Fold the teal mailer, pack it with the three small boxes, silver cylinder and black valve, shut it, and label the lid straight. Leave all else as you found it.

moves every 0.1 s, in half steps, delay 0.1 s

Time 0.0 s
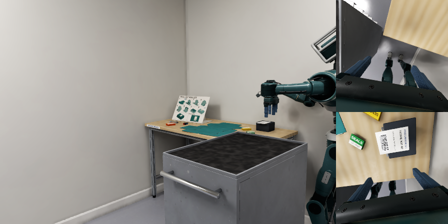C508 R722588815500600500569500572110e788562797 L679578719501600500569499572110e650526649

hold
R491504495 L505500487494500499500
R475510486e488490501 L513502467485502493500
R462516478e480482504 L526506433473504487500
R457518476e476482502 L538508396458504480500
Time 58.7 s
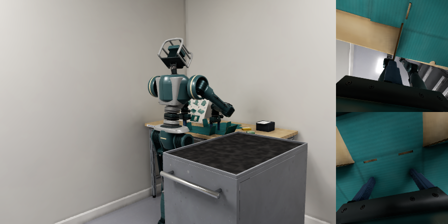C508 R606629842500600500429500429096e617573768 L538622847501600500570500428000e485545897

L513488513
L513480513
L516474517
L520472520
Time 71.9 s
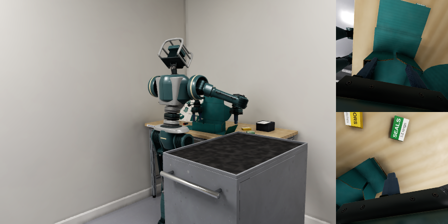C508 R643607808500600501553501415000e633553734 L569611876499600499572501569078e498542895

R482576522498476500500e492522523
R475586531500490500500
R475580531
R475576527
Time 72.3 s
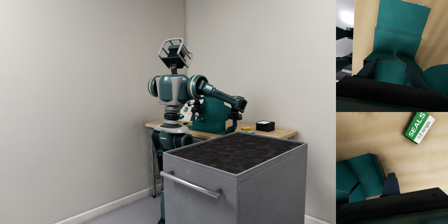C508 R641619811500600500569500428000e632557738 L569611876499600499572501569078e498542895

R490550519
R497524506
hold
hold
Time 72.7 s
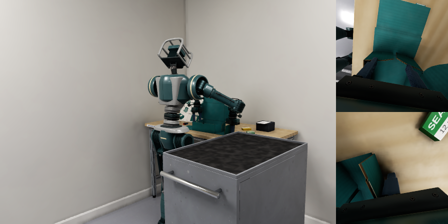C508 R638629814500600500569500428000e630562742 L569611876499600499572501569078e498542895

hold
R497508512
R492504521
R487504527
R484502526
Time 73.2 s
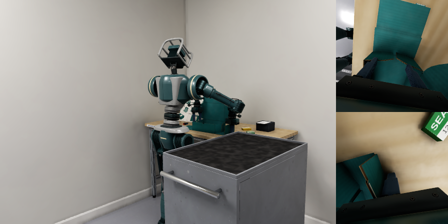C508 R637629817500600500569500428000e629563744 L569611876499600499572501569078e498542895

R486500519500498502500
R491496515502496502500
R491492513502496502500
R491486513
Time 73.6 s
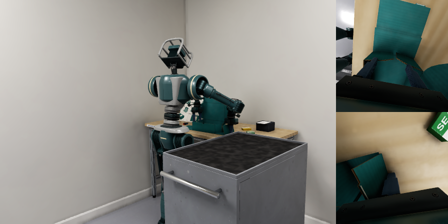C508 R636629818501600499570499429000e629563745 L569611876499600499572501569078e498542895

R491484513504500504500
R491482515507500507500
R489482515511500513500
R488480517516500517500
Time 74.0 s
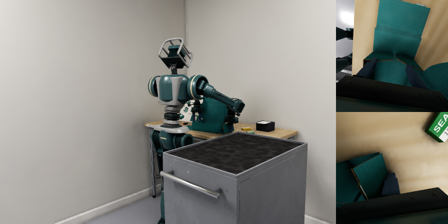C508 R636626818498600502570503429000e630562743 L569611876499600500572501569079e498542895

R486478518518500518500
R486476519520500518500
R484476522526500516500
R482474526531502513500
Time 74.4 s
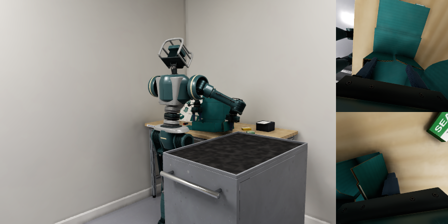C508 R635622818489599512569516430000e630561740 L569611876499600500572501569080e498542895

R479474528535504513500
R475474533538504514500
R473474535540506514500
R472474539540508514500
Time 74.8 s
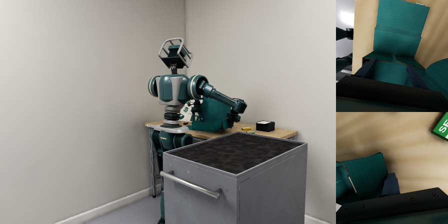C508 R634617821484592535566536434000e629561730 L569611875499600500572501569084e498541896

R470476539540510516500e490504463
R481480532538512514500
R486484523533510511500
R488488521527510509500
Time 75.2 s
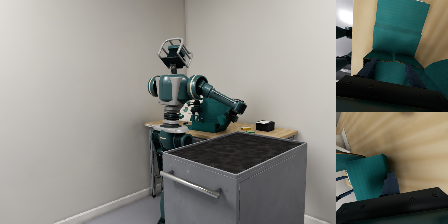C508 R629612827480578560557559443000e627561723 L569611875500600500572500569076e498542896

R488492521523510510500
R490494521519508508540
R495498515513504505540
R501500508504502504540
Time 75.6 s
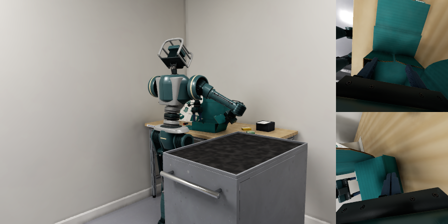C508 R627610830480566572551570450005e624563718 L569611875500600500572500569077e498542896

R503502506500500502535
hold
hold
hold
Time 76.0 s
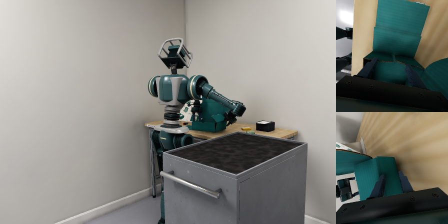C508 R626610831480565573550571450041e624564718 L569611876500600500572500569077e498542896

hold
hold
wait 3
R490500517498502498500
R477498530498500496504
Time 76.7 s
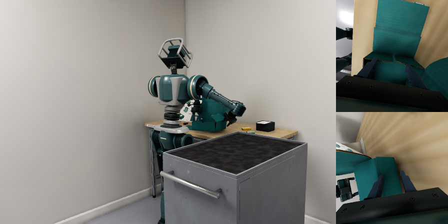C508 R626610831480566573550571450044e624564718 L569611876500600500572500569077e498542896

R471496533493500495500
R475496527487500489507
R469498529482498486500
R461506534480498484505
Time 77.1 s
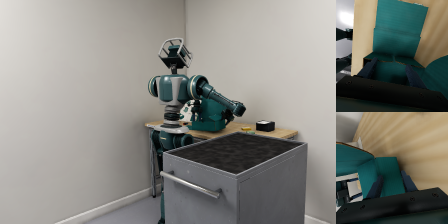C508 R624608835488573568555561444048e626565724 L568611876499600501572500569077e498541896

R453516535476496480500
R457522530474494478500
R458524526474494478500
R462528524476494480500
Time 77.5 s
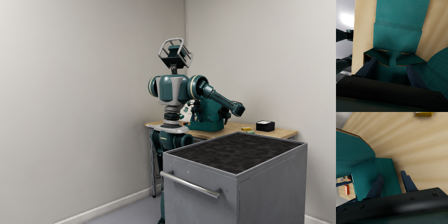C508 R622609838501583555562543435048e627566732 L568611877498600501572501569082e498541896

R464526522478492484500
R466526519478492484500
R465542514476494484500 L509538491495500492506
R463560516476492484500
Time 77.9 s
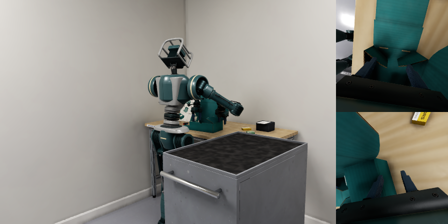C508 R621610839516589542567521429048e627567743 L568611876497600502572501569081e498541896

R465572514473492487500
R463576516473492489475 L508536497497498494500
R503506508498500500500 L503506508498500500500
R506500503505500506506
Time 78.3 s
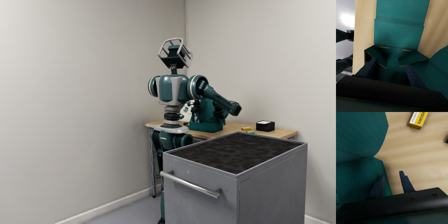C508 R620613840524591533569508428024e625568750 L568611876497600500573502568078e498541896

hold
hold
hold
R500502500498500500500 L500510500
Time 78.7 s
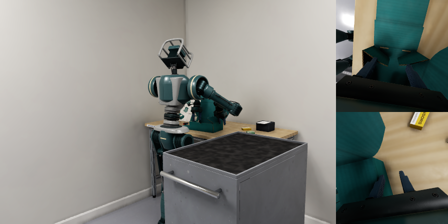C508 R622613840525591534568509428044e626568749 L568611877497600500573502569078e498541896

hold
R498502500500498504509
R504504500507494513500 L500512500
R510502499517490524500 L500516500
